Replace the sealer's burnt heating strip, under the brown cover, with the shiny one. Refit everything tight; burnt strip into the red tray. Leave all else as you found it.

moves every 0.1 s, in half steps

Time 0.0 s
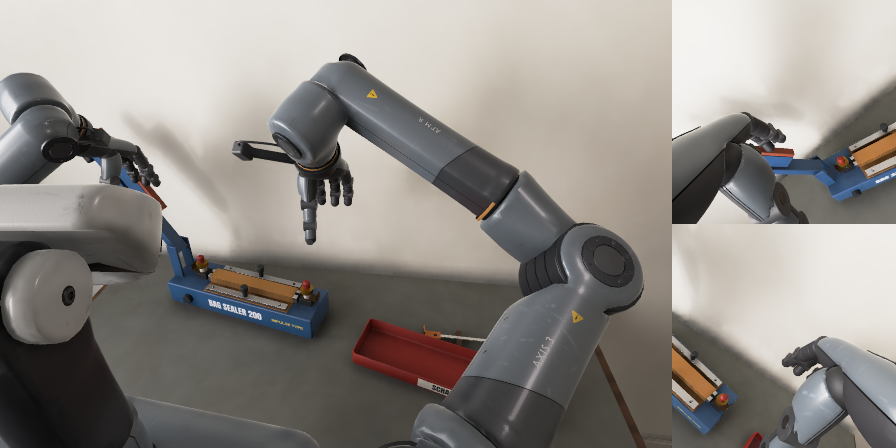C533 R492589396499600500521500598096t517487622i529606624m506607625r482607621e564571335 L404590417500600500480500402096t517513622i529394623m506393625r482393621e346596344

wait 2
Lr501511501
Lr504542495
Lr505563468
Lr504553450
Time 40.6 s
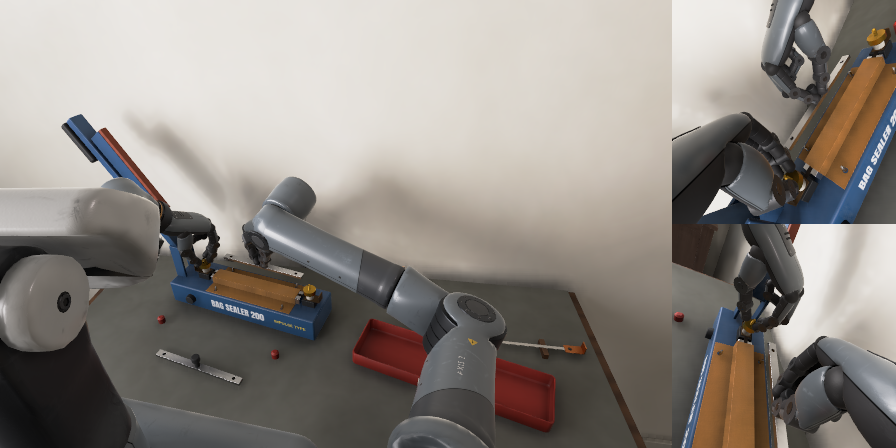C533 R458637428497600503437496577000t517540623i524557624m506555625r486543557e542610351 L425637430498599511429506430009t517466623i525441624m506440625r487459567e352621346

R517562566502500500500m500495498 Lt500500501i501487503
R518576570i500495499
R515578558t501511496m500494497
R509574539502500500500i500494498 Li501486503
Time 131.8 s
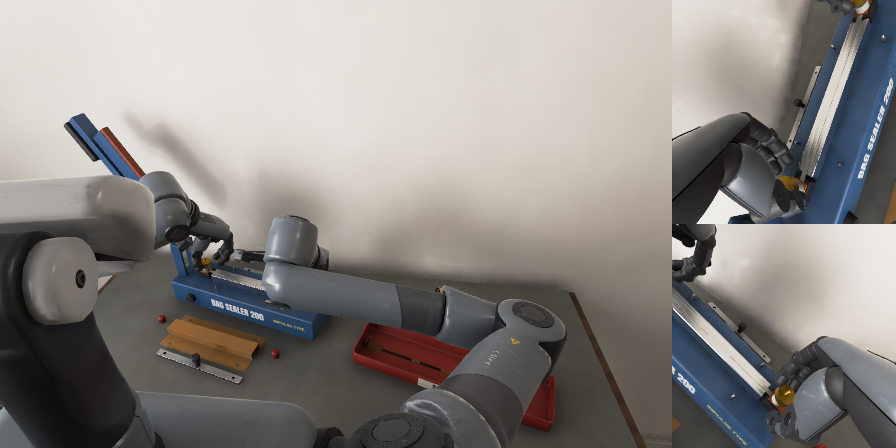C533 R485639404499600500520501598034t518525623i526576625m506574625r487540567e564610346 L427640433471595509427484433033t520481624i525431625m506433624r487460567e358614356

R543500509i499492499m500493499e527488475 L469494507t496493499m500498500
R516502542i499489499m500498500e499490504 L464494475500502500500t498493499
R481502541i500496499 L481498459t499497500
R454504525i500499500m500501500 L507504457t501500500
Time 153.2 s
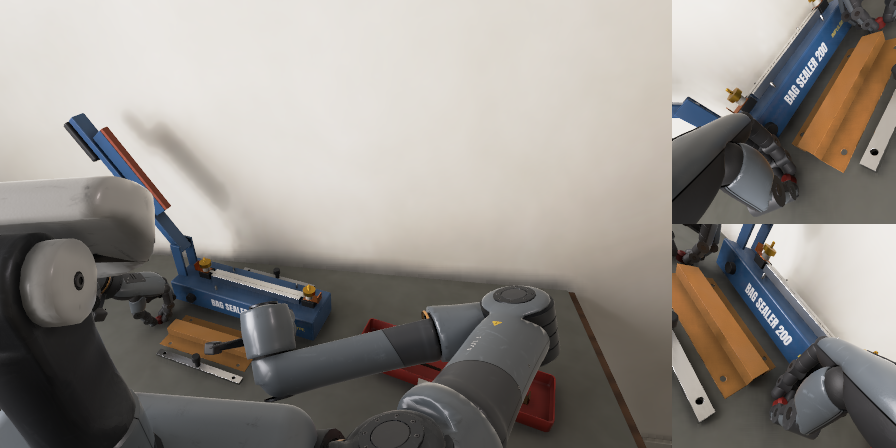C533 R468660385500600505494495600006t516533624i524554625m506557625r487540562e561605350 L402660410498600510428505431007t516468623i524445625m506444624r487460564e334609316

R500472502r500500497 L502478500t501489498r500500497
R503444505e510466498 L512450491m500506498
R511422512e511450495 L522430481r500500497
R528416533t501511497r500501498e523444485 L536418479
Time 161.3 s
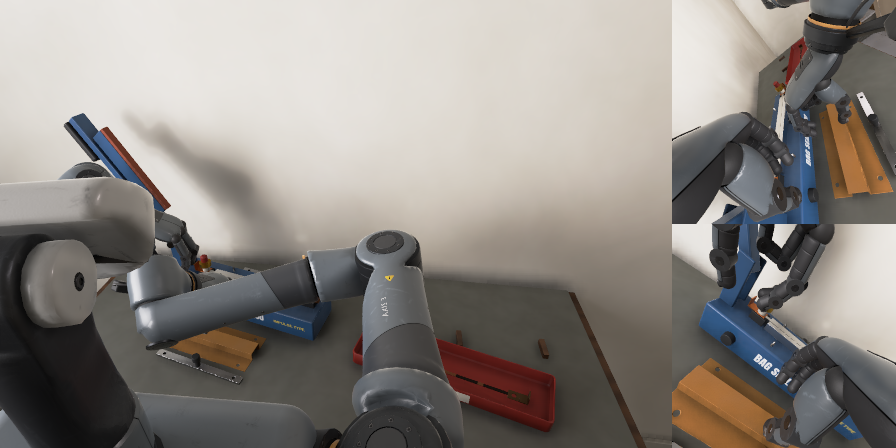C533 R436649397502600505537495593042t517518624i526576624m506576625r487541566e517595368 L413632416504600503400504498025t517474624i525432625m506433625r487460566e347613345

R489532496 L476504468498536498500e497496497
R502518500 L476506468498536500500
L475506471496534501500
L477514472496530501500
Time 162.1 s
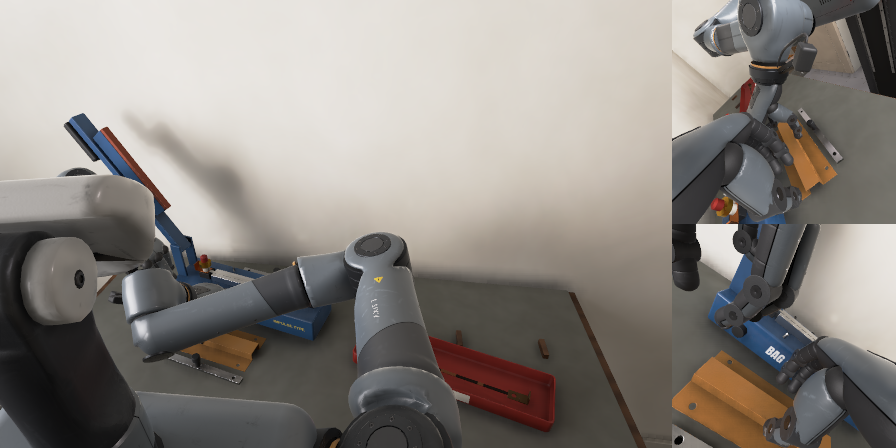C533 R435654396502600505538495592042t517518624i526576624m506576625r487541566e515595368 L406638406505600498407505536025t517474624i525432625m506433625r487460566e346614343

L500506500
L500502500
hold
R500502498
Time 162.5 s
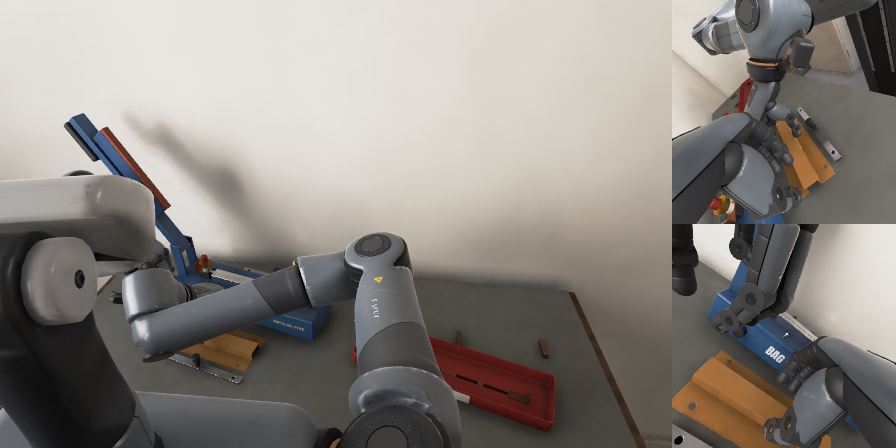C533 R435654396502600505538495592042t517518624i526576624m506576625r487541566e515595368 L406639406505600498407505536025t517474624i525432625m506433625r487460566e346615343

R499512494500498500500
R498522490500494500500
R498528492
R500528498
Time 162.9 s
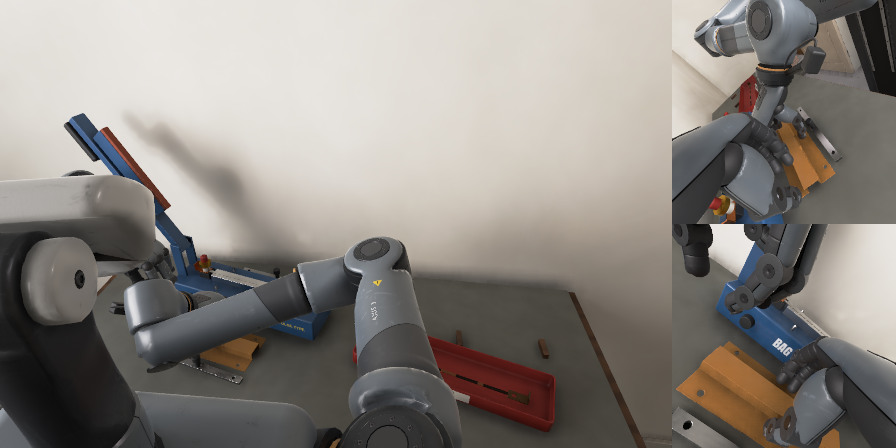C533 R434659395502600505535495593042t517518624i526576624m506576625r487541566e515597368 L406639406505600498407505536025t517474624i525432625m506433625r487460566e346615343

R500518500
hold
hold
Rt500506500i500495500m500494500 L500500500
Rt500511500i499489500m500488500
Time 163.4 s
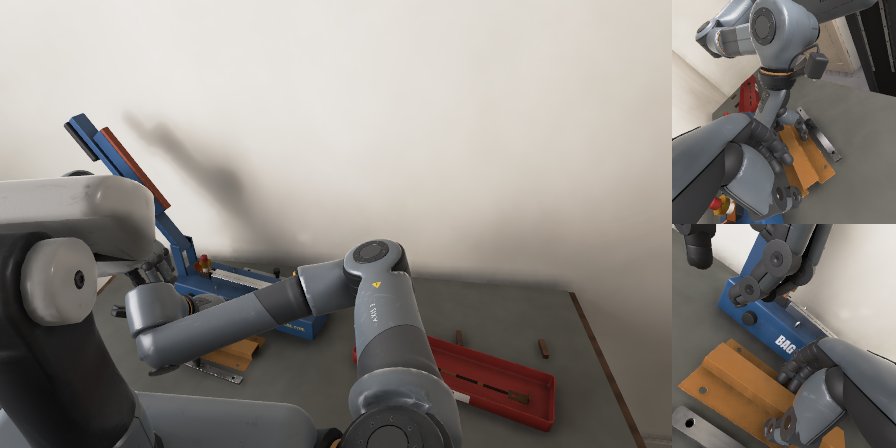C533 R434660395502600505535495593041t516518624i526575624m506575625r487541566e515598367 L406639406505600498407505536025t517474624i525432625m506433625r487460566e346615343

Rt500512500i499489500m500488500
Rt501501500i500501500m500499499
Rt501503498i500501499m500500498r500500498
Rt501510497i500499499m500498497r500500497
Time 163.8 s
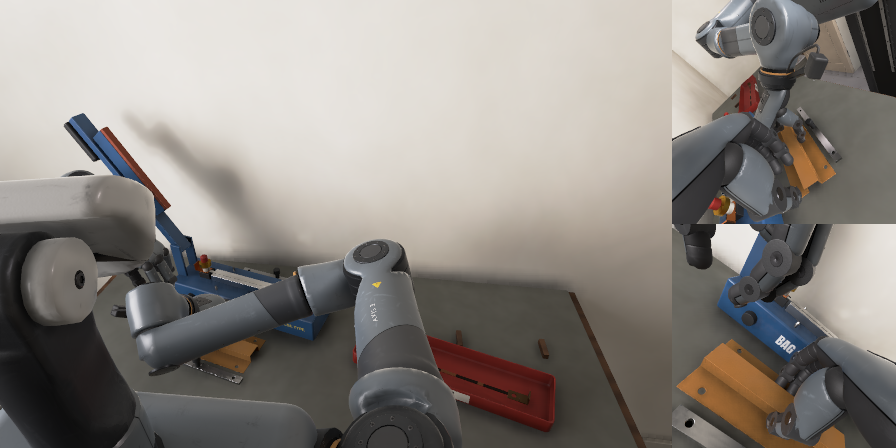C533 R434660395502600505535495593028t517525623i526570625m506569624r487541566e515598367 L406639406505600498407505536025t517474624i525432625m506433625r487460566e346615343

R500496500t501512497i500496499m500496498
R500484500t501512497i499493499m500492498r500500497
R507466494r500500497
R517446486m500492498
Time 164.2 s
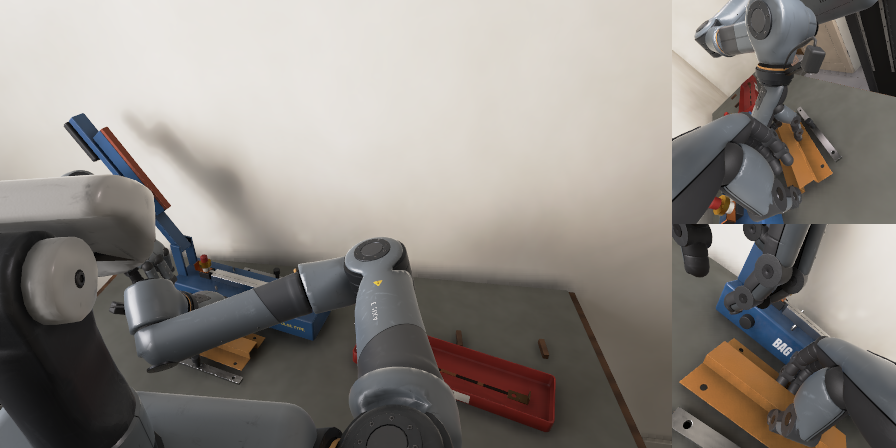C533 R435656394502600505535495593024t517527623i526569624m506568624r487541562e515597367 L406639406505600498407505536025t517474624i525432625m506433625r487460566e346615343

R532432489t501512497i499493498r500500497e534444498 Le500500500
R547428500498502500500e546432494
R553436525r500501497
R548452559498502500500
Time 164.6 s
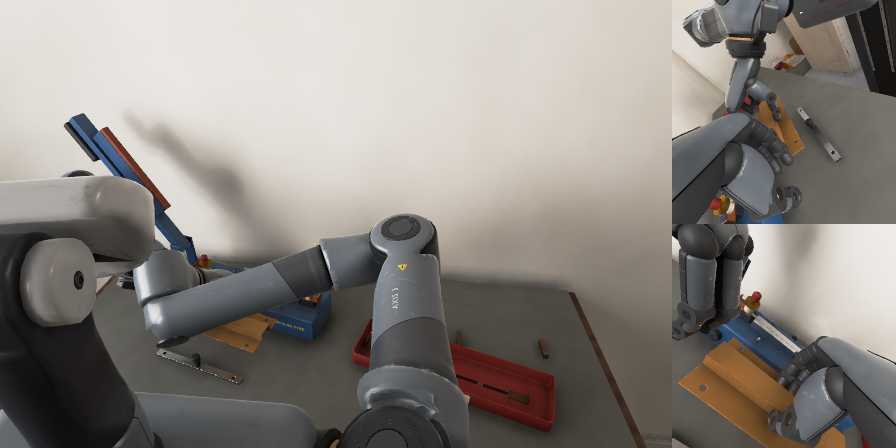C533 R443642395501600504536495593024t517527623i525568624m506567624r487541559e525587366 L406639406505600498407505536025t517474624i525432625m506433625r487460566e346615343

R543462583
R541466589i500494499r500501498
R536476580500502500500
R531494565e513492495
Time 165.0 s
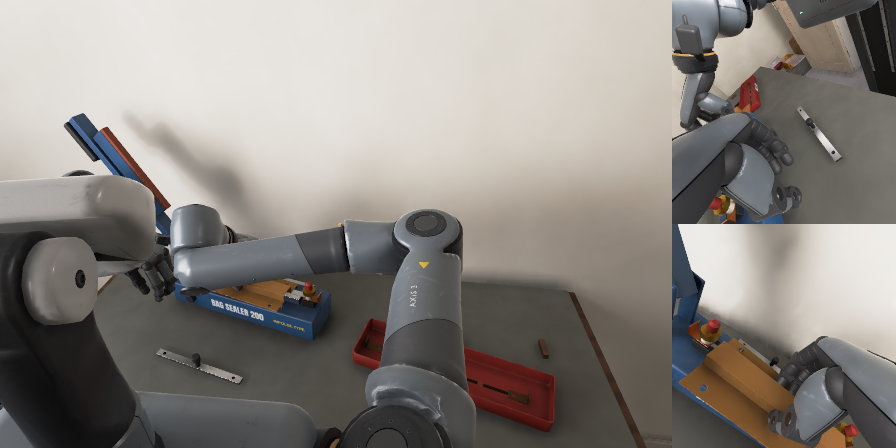C533 R452635413501600503537497593024t517527623i525568624m506567624r487542557e531584365 L406639406505600498407505536025t517474624i525432625m506433625r487460566e346615343

R522510542e508502498
R510520518e504510501
R500520502e500510502
Re500504500
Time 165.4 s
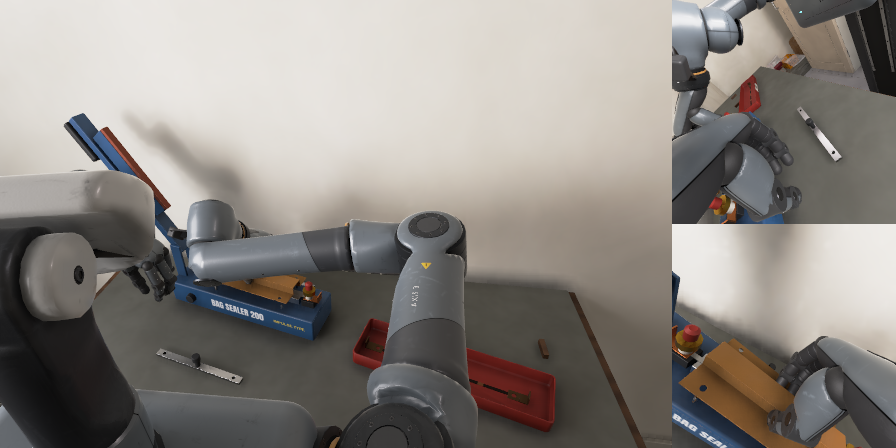C533 R455638419501600503537497593024t517527623i525568624m506567624r486542556e532585365 L406639406504600498407505536025t517474624i525432625m506433625r487460566e346614343

hold
hold
hold
R500506502502496502500
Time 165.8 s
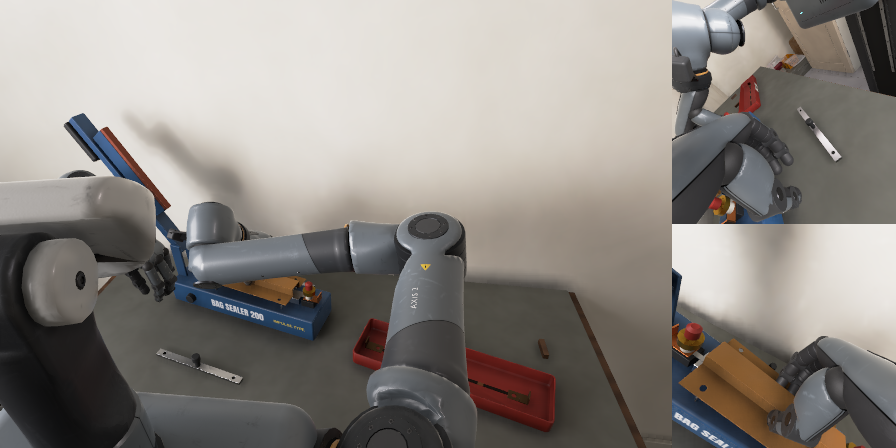C533 R454639419501600503537496593024t517527623i525568624m506567624r486542556e532586365 L406639406505600498407505536025t517474624i525432625m506433625r487460566e346615343

R500514502502492502500
R500514502
R500510502500498500500
R500508500
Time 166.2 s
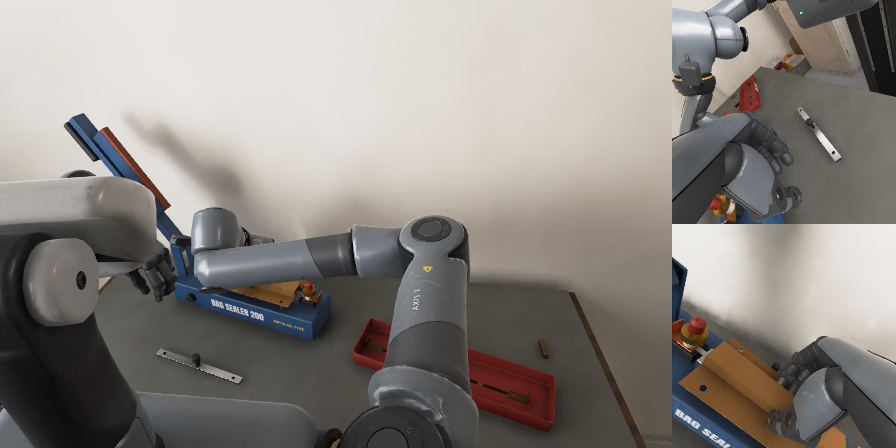C533 R454641419500600505534496594024t517527623i525568624m506567624r486542556e533587365 L406639406505600498407505536025t517474624i525432625m506433625r487460566e346615343

R500510498
R500510500
R500510500
R500506500
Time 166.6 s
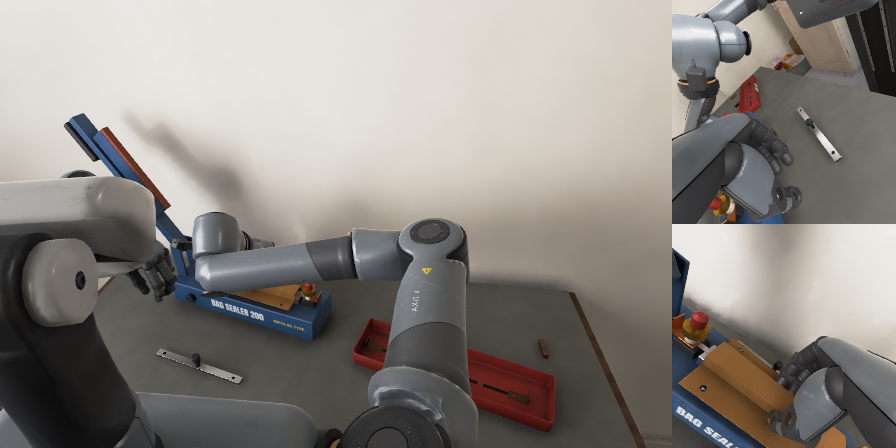C533 R454643419500600505534496594024t517527623i525568624m506567624r486542556e533588365 L406639406505600498407505536025t517474624i525432625m506433625r487460566e346615343

hold
hold
R500504500
R500508498
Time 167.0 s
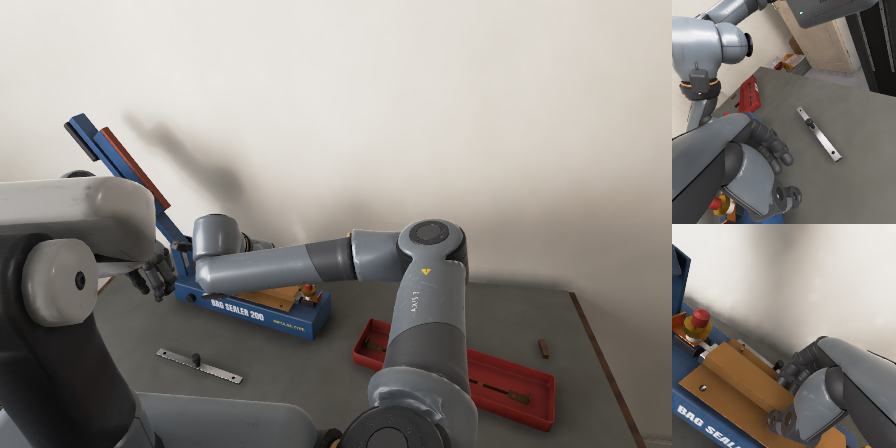C533 R454644419500600505534496594024t517527623i525568624m506567624r486542556e533588365 L406639406505600498407505536025t517474624i525432625m506433625r487460566e346615343

R500510498500498500500
R502508500
R502504500
hold
hold
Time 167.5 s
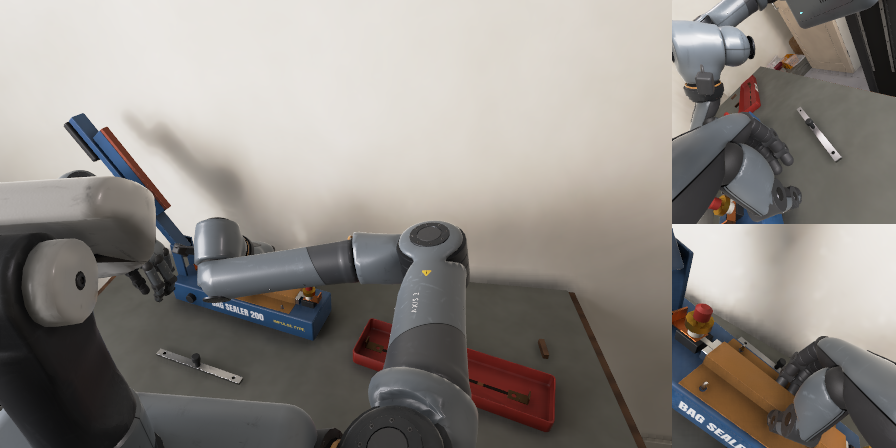C533 R454645419500600505533496594025t517527623i525568624m506567624r486542556e533589365 L406639406505600498407505536025t517474624i525432625m506433625r487460566e346615343

hold
Rt500506499i500497499m500497499
Rt500499500i500499500m500499500
R500502500i500501500m500501500
Rt500498500i500502500m500502500
Rt500498500i500503500m500503500
Rt500497500i500503500m500503500
Rt500497500
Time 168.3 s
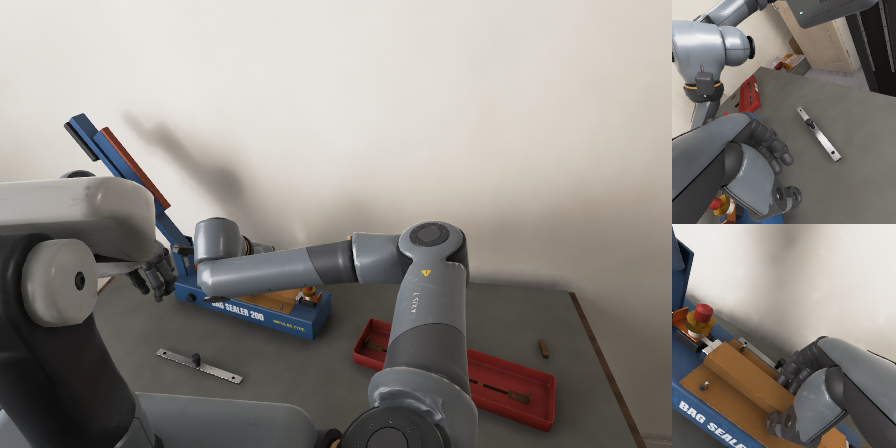C533 R454646419500600505533496594031t517524623i526572624m506571624r486542556e533589365 L406639406505600498407505536025t517474624i525432625m506433625r487460566e346615343

Rt500497500
Rt500497500
Rt500497500
R500494500
R500482500t500498501
R500466502t500502501i500496500m500496500r500498510
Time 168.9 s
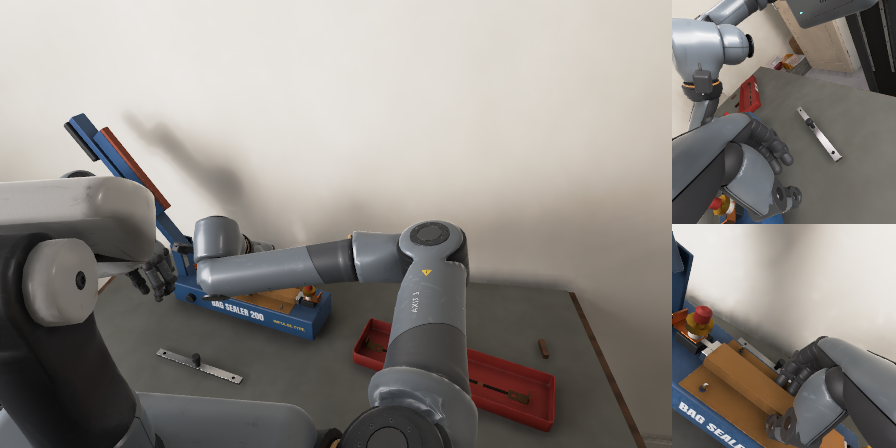C533 R454644419500600504533496594034t517521623i526572624m506572624r486542556e533589365 L406639406505600498407505536025t517474624i525432625m506433625r487460566e346615343

R503458503502496500500e503478497
R505468511502486500500t500504500i500496500e511476493
R507490521500474500500t500501500i500501500m500501500r500500503e524490490
R510508528500466500500t500506499i500498500m500498500r500501500
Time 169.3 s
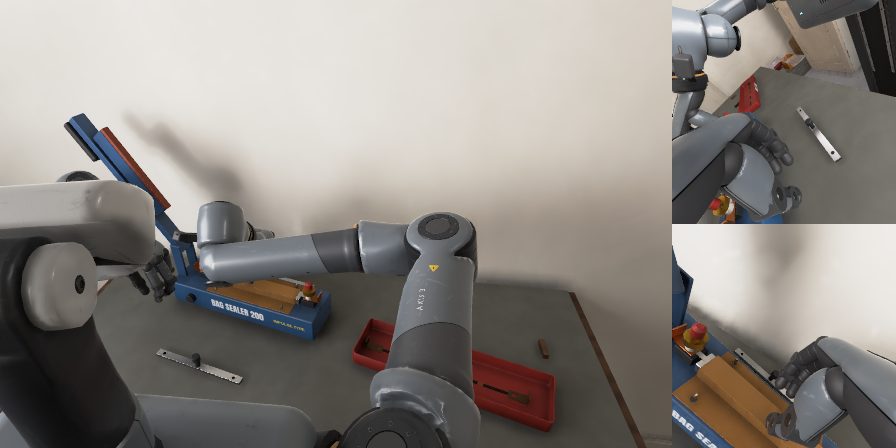C533 R455638421500600505523495597028t517524623i525569624m506568624r487540566e536585364 L406639406505600498407505536025t517474624i525432625m506433625r487460566e346615343

R511512532500462500500t500499500i500501500m500501500r500500501
R511516532500460500500t500505499i500497499m500497499r500500499
R511516532502462500500t500500501i500499500m500500501r500500501
R511516532502462500500t500503500i500498500m500498500r500500499
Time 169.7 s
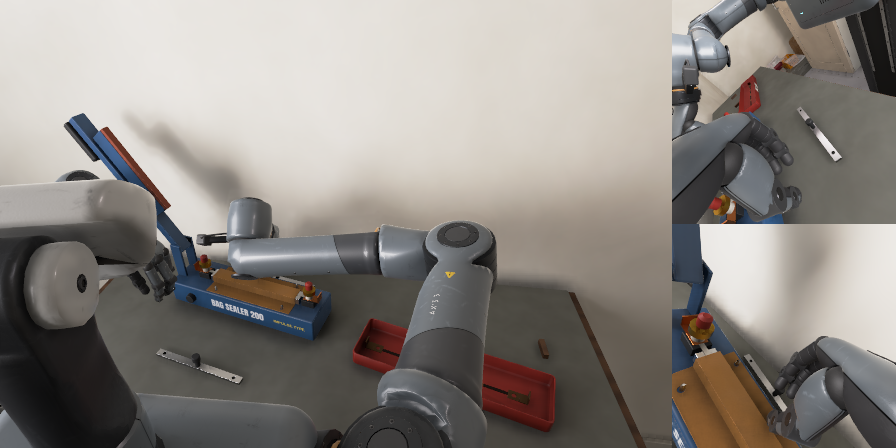C533 R457641429499600505495495600023t517527623i525567624m506567624r487540566e542588362 L406639406505600498407505536025t517474624i525432625m506433625r487460566e346615343

R511516532500462500500t501508498i500496499m500496499r500500498
R511514532500462500500t500499500i500501500m500501500r500500501
R511514532500462500500r500500501e509500496
R509514531500462500500m500503501
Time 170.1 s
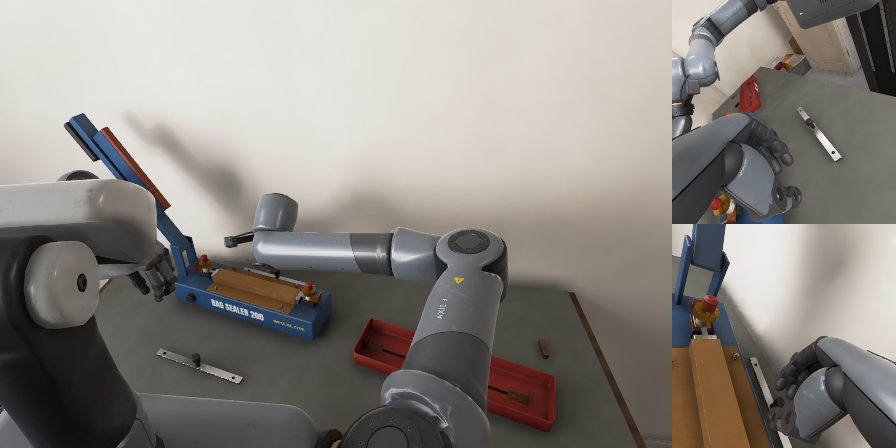C533 R459645436498600504466495594022t517529623i525567624m506567624r487540566e545589360 L406639406505600498407505536025t517474624i525432625m506433625r487460566e346615343

R509514531502462500500i500501501
R509518529502464500500
R510522524500468500500
R506526517500478500500
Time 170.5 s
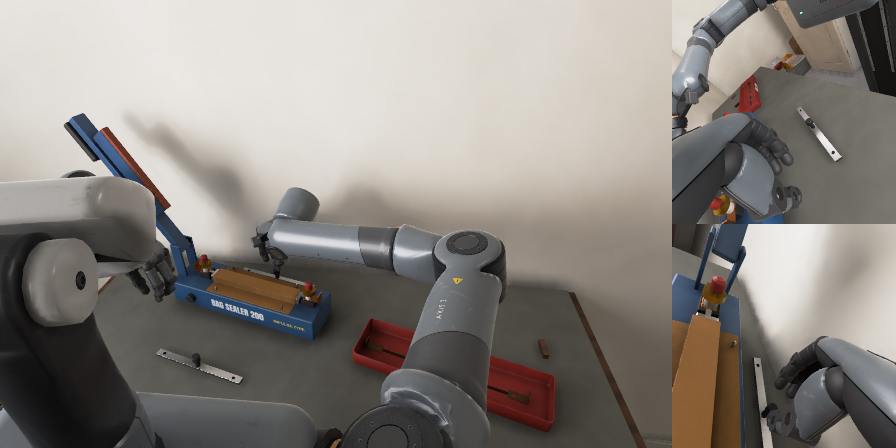C533 R461649442497600504443495582025t517526623i525568625m506568624r487541566e544591361 L406639406505600498407505536025t517474624i525432625m506433625r487460566e346615343

R504528509
R503522503
R500512500500500500500
hold
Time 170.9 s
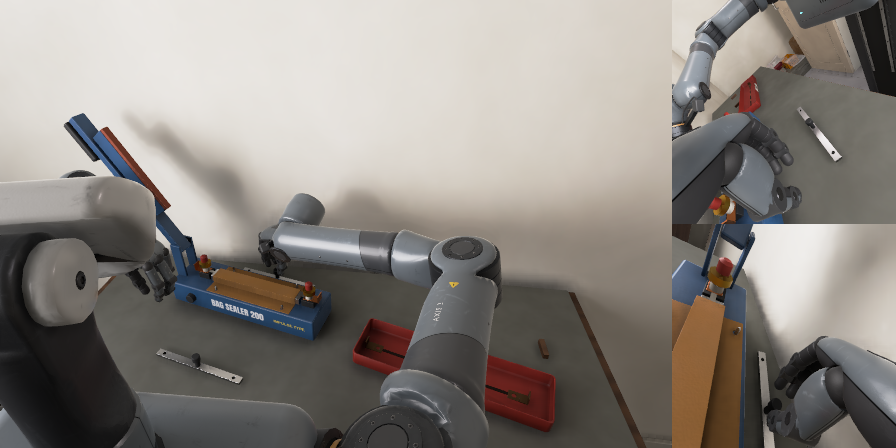C533 R461653443497600504439495579025t517526623i525568625m506568624r487541566e544593361 L406639406505600498407505536025t517474624i525432625m506433625r487460566e346615343

hold
hold
R500510500500498500500
R500522498500496500500
R500528498
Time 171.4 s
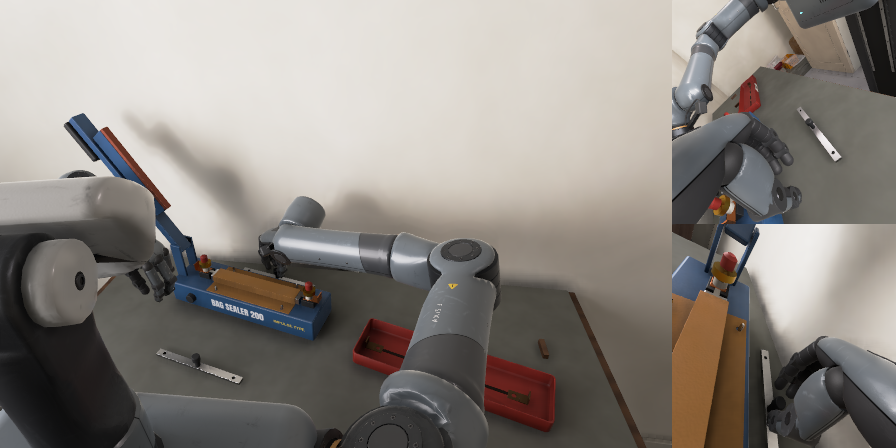C533 R461656443497600504438495578025t517526623i525568625m506568624r487541566e544594361 L406639406505600498407505536025t517474624i525432625m506433625r487460566e346615343

R500524500
R500514500
R500506500
hold
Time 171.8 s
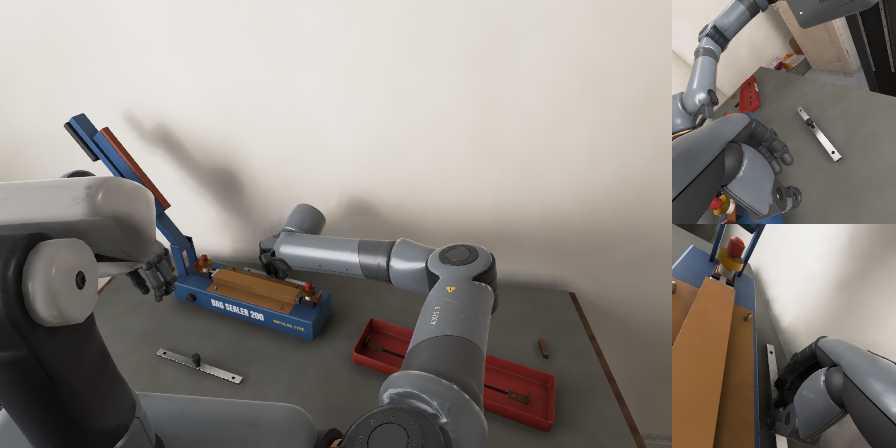C533 R461659443497600504438495578025t517526623i525568625m506568624r487541566e543596361 L406639406505600498407505536025t517474624i525432625m506433625r487460566e346615343

Rt500502500i500496500m500497500
Rt500505500i499494500m500495500
hold
Rt500499500i499493499m500495500
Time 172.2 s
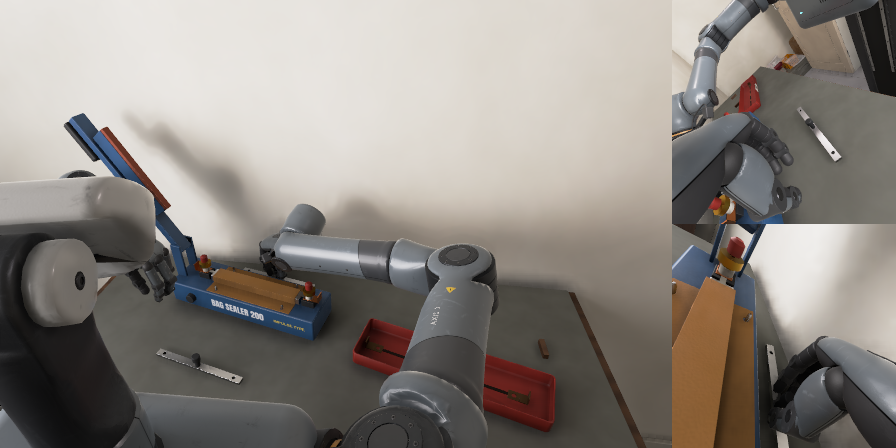C533 R461659443496600504438495578017t517530623i525563625m506563624r487541566e543596361 L406639406505600498407505536025t517474624i525432625m506433625r487460566e346615343

Ri499493499m500495500
Rm500495500
Rt500499500i500495500m500495500
Ri500496500m500495500
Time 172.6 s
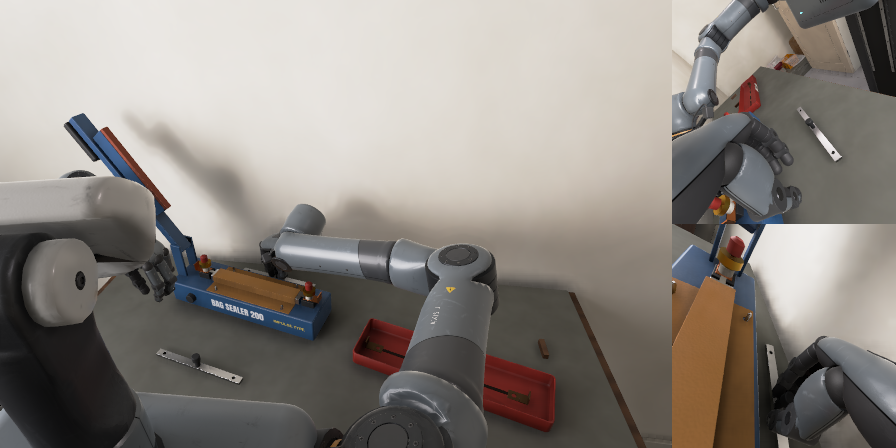C533 R461659443497600504438495578014t517527623i524557625m506557625r487541566e543596361 L406639406505600498407505536025t517474624i525432625m506433625r487460566e346615343

Ri500496500m500495500
Ri500495500m500495500
Rt500505499i500498499m500498499
Rt501510498i500497499m500498498r500500498
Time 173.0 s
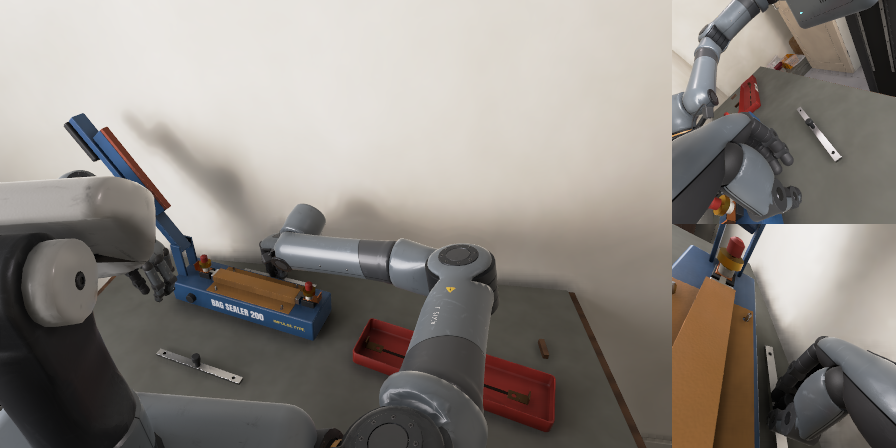C533 R461659443497600504438495578008t517528623i524552624m506553624r487541566e543596361 L406639406505600498407505536025t517474624i525432625m506433625r487460566e346615343

R500498500t501514497i500497498m500497497r500500497
R500486500t500510498i500498499m500497498
R500472498t500506499i500498499r500500497e504478499
R496450484i500497499m500496499r500500497
